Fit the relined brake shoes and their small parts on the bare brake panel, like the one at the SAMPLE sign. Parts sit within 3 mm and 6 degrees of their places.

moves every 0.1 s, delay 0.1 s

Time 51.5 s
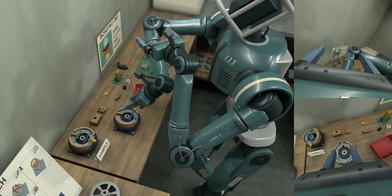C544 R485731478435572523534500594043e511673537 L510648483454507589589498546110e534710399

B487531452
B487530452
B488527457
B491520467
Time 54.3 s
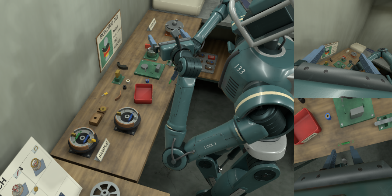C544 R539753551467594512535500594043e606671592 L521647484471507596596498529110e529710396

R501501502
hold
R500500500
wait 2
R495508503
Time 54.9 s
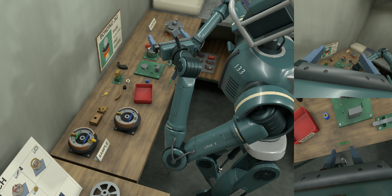C544 R539753552468594512535500594043e607671592 L521647483471507596596498529110e529710396

R489516507
R486521508
R487520507
R491516505
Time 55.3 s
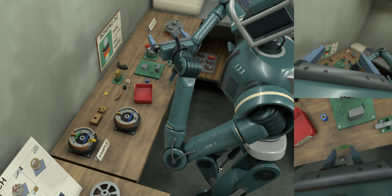C544 R536759554468594512535500594043e603672592 L521647484471507596596498529110e529710396

R496512503
R499507501
R500503501
R500501500
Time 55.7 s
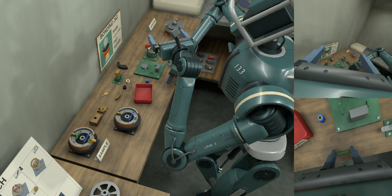C544 R533764555468594512534500594043e599673592 L521647484471507596596498529110e529710396

hold
hold
hold
R500500500500500500486
hold
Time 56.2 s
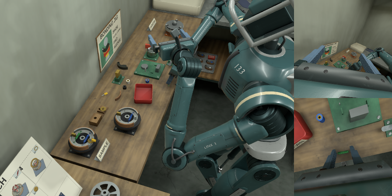C544 R533765555468594512535500594043e599673592 L521647483471507596596498529110e529710396

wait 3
R500500500500500500494
hold
hold
R499486498
R496472495
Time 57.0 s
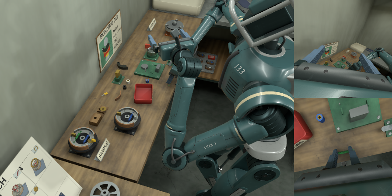C544 R533765555468594512535500594033e599673592 L521647483471507596596498529110e529710396

R489463487
R481463477
R473469467e460493494
R469477462500499500500e449491490
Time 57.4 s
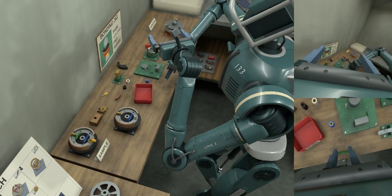C544 R529751550468594512535500594033e597671592 L521647484471507596596498529110e529710396

R467485460
R466490459500499500500
R466494458
R466497458
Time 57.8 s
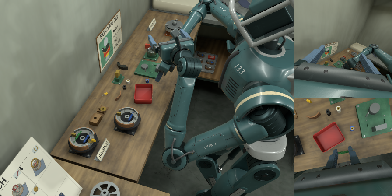C544 R516744533468594512534500594033e575668585 L521647484471507596596498529110e529710396

R465499457e452499468
R465500457500499501500e455499464
R465500457
R465500457
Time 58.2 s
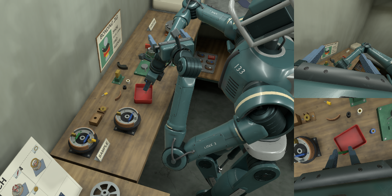C544 R501743515468594511533500594033e554668571 L521647484471507595596498529110e529710396

R465499458500499500500
R466499458
R466500457
R467500459500499501500e479503456
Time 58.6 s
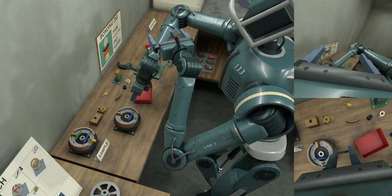C544 R487743497468594511532499595033e540670554 L521647484471507595596498529110e529710396

R473499467e485501463
R481499477
R489500488
R495500496
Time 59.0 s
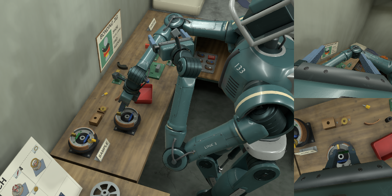C544 R476743482468594511531500595033e533672537 L521647483471507596596498529110e529710396

hold
R500500500
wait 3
R500507497500499500500
R501513494
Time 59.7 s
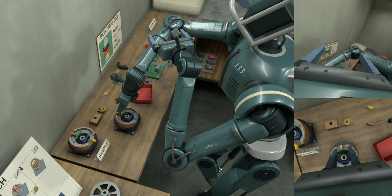C544 R474743481467594511531500595033e533672536 L521647483471507596596498529110e529710396

R501514494
R501510497
R500508499
R500507500
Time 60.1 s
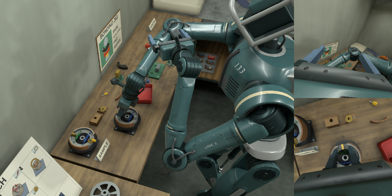C544 R475748479467594511530500595033e532675534 L521647483471507596596498529110e529710396

R500504500
hold
R500500500
hold
R500500500500500500510
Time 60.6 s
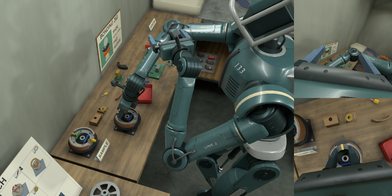C544 R475750479467594511530500595033e532676534 L521647484471507596596498529110e529710396

R500500500500500500504
hold
hold
hold
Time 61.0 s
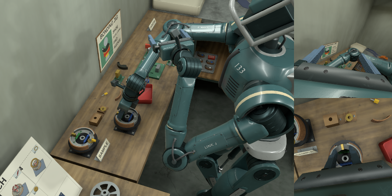C544 R475750479467594511530500595037e532676534 L521647483471507596596498529110e529710396

hold
R500494500
R499487501
R491479507501500503500
R482475514501500505500
R472480523502500507500
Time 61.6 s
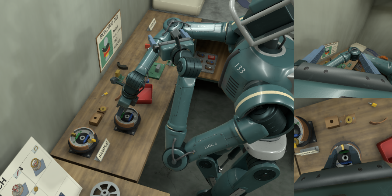C544 R473745480466593511530500595037e532674535 L521647483471507596596498529110e529710396

R466491528502500508500
R463504531503501508500
R465514529503501508500
R471525523503500508500
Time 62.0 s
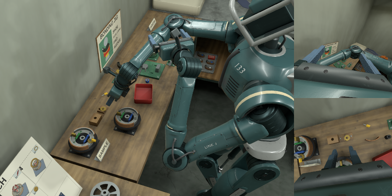C544 R460740491456589514531500595037e533672537 L521647484471507596596498529110e529710396

R478533517502500508500
R487530510502500506500
R493522505501500505500
R497512501
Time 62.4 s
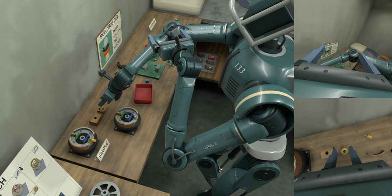C544 R450752499448584517531500595037e533680535 L521647484471507596596498529110e529710396

R499506501
hold
R500501500501500500500
hold
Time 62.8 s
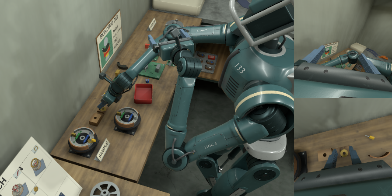C544 R449755500446582517531501595037e534682534 L521647484471507596596498529110e529710396

hold
hold
R501508500
R501515499
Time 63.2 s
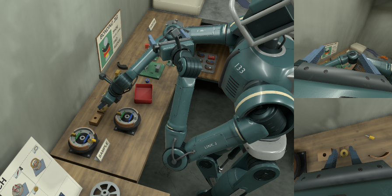C544 R449755499446582518531500595037e533682534 L521647484471507596596498529110e529710396

R500517499
R499512499
R500507500
R501504500
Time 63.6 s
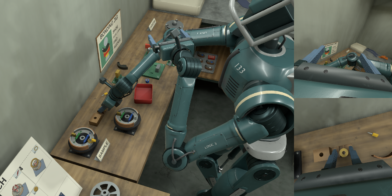C544 R450761499446582518531500595037e534686532 L521647483471507596596498529110e529710396

hold
hold
hold
R500500500500500500479
hold
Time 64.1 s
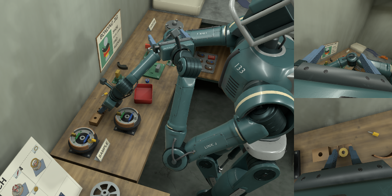C544 R450762499446582518531500595037e534686531 L521647483471507596596498529110e529710396

hold
hold
hold
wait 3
R502486503e498488506
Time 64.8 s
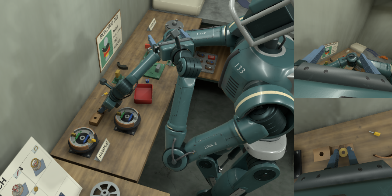C544 R450762498445582517531500595027e534686531 L521647483471507596596498529110e529710396

R505473501
R513462495
R525463485
R535472479
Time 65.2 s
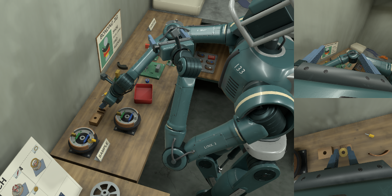C544 R452753498446582518531500595027e533680535 L521647484471507596596498529110e529710396

R542484475
R545493472e500491502
R546497472e498494496
R546500472e498499494
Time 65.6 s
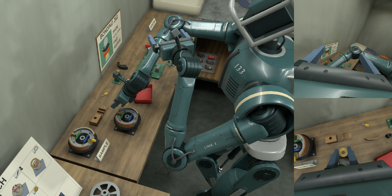C544 R469744488445582518531500595027e534673539 L521647484471507596596498529110e529710396

R545501473e497502490
R536501478e497502490
R525501485e498502493
R513500492e499502496
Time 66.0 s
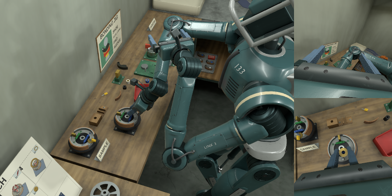C544 R487744477445582518531500595027e533673536 L521647483471507596596498529110e529710396

R506500496e499499497
hold
hold
R500500500
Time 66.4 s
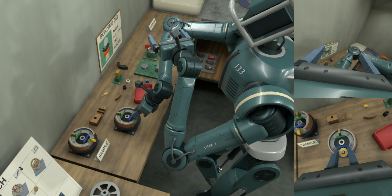C544 R490744475445582518531500595027e532673535 L521647483471507596596498529110e529710396

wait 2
R499502500
R499504499
R498505498
R498505499
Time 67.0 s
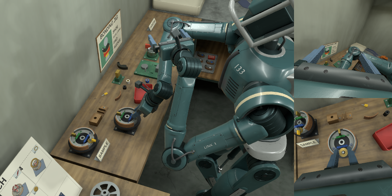C544 R490745475446582518531500595027e532674534 L521647484471507596596498529110e529710396

R499505500
R500506500
R501506499
R500506499
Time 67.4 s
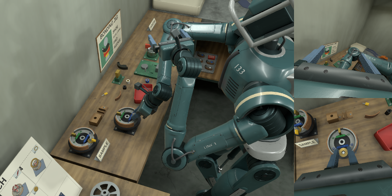C544 R489747475446582518531500595027e532675534 L521647484471507596596498529110e529710396

R500506500
R500506501
R500506500
R500506500
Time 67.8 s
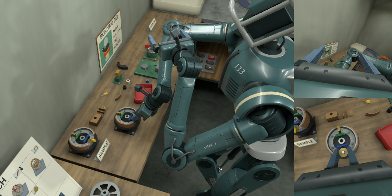C544 R490750474445582518531500595027e532677533 L521647484471507596596498529110e529710396

R500506500
R500505500
R500500500
hold
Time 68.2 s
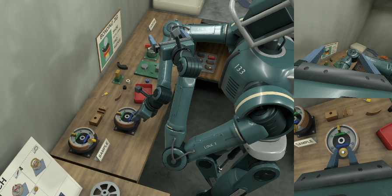C544 R489751474445582518531500595027e532678533 L521647484471507596596498529110e529710396

hold
hold
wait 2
R500500500500500500510
R500500501500500500503
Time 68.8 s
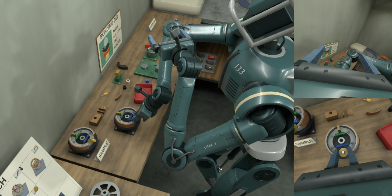C544 R489751474446582518531500595027e532678533 L521647483471507596596498529110e529710396

hold
R500500500
hold
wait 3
R500493500
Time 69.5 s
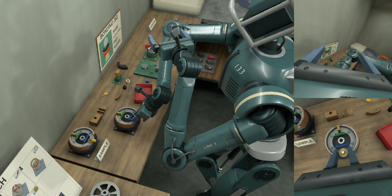C544 R489751474446582518531500595030e532678533 L521647483471507596596498529110e529710396

R499484501500499500500
R494472508499495500500
R488467517499490499500
R479472530499486498500
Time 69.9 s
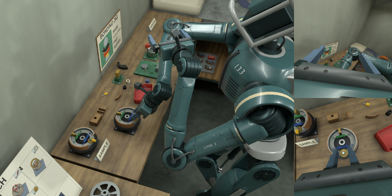C544 R489745475445582516528500596030e533674536 L521647483471507596596498529110e529710396

R473483538500483498500
R470492542500482498500e520487539
R468496543500482498500
R469499543500482498500
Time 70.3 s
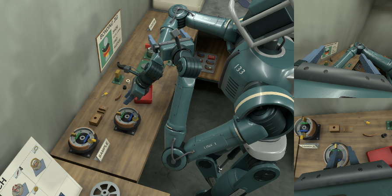C544 R478736490445583503506500600030e540666553 L521647484471507596596498529110e528710396

R470502543500482498500
R470507543500482498500
R470513542500481499500
R472520540501481499500
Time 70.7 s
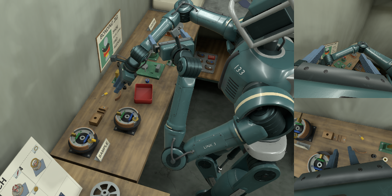C544 R465737508449585489480501598030e546667562 L521647483471507596596498529110e528710396

R475526537501481499500
R478535531501481499500
R482539525502482499500
R488536517502486499500
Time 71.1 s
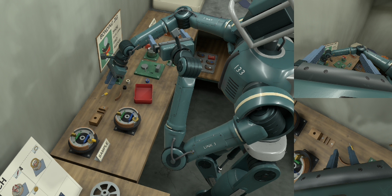C544 R454748524455586476455501589030e546677562 L521647484471507596596498529110e528710396

R493527510501490500500
R497515505501494500500
R499506502501497500500
R500502500
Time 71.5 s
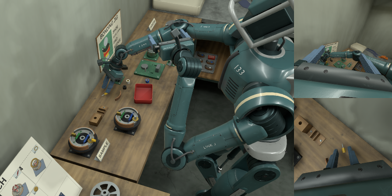C544 R451760529460587471442501581030e543687554 L521647484471507596596498529110e528710396

hold
hold
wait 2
R500501500500500500494
R499503499
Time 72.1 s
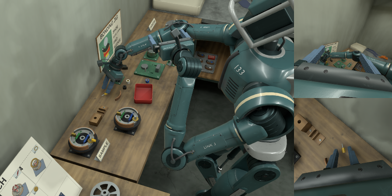C544 R451760529461587471441500581030e543688554 L521647483471507596596498529110e528710396

R499505498
R499506499
R499506499
R500506499
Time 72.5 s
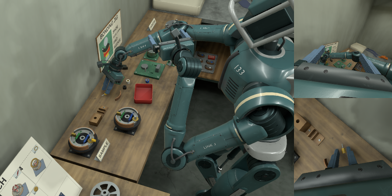C544 R451762529461587471441500581024e543689553 L521647483471507596596498529110e528710396

R500506500
R500506500
R500506500
R500506500
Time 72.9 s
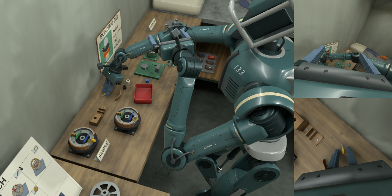C544 R450765528461587471441500581024e542691551 L521647484471507596596498529110e528710396

R500506500
R500500500
hold
hold
